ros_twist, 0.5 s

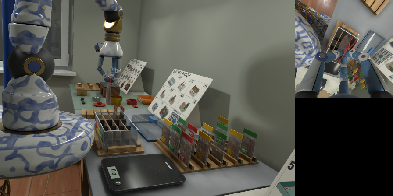R 265 290 235, 1 1 -100, 97 26 1, 3, tips 0 -11 146, 7 4 145, -8 5 145. Base. Camera 316 -609 367, 11 97 -21, 99 -10 9

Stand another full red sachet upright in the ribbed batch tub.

twist: {linear: {x: 0.000, y: -0.001, z: -0.001}, angular: {x: 0.00, y: 0.00, z: 0.00}}
gripper: {position: 0.002}
thumb: {thumb_x: 0.000, thumb_y: 0.000, thumb_z: 0.000}
index: {index_x: 0.000, index_y: 0.000, index_z: 0.000}
middle: {middle_x: 0.000, middle_y: 0.000, middle_z: 0.000}
cmd_vel: {linear: {x: 0.000, y: 0.000}, angular: {z: 0.000}}
